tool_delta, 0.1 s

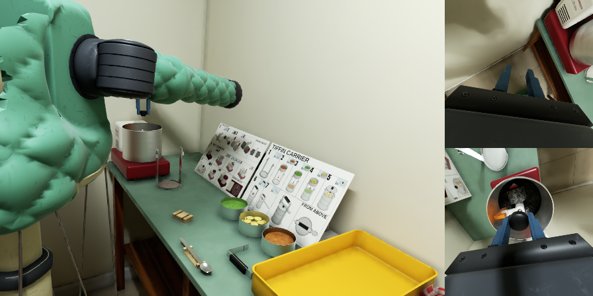R -370 277 1544, 1 100 -1, -87 0 -49, 37. L -734 308 1442, 7 91 40, 99 0 -17, 32. Base. Camera 1442, 2 27 96, 100 -7 0

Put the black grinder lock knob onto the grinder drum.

R476501534500499493465 L500500500 B500500500
